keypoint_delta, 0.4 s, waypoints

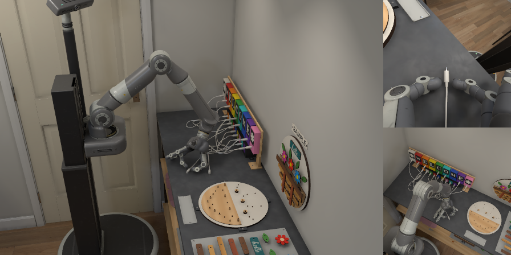R -21 1283 1772, -38 79 -48, -85 -11 51, 21, tips 0 -24 157, 30 125 157, 0 21 160, -30 125 157. Base. Camera 2144, 0 50 86, 100 1 0

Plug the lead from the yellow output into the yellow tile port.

R499503500499501502506502497t500502500i500500500m500498500r500500500 B500500500
